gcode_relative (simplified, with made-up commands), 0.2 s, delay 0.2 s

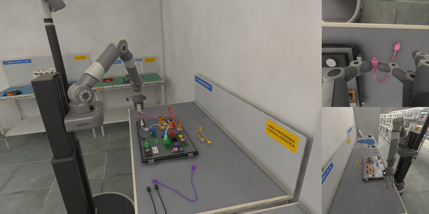R 420 417 79, 0 6 -100, 7 100 6, 11, tips 0 -19 157, 30 101 174, 0 15 159, -30 101 174. Base. Camera 302 -1188 739, 18 92 -36, 98 -21 -6

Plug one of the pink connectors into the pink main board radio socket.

G91 G1 X-7.9 Y-24.7 Z0.3 A-0.2 B0.4 C-13.9 S0.0
M100 (index) 0.0 -1.2 0.3
M100 (ring) 0.0 -1.1 0.5
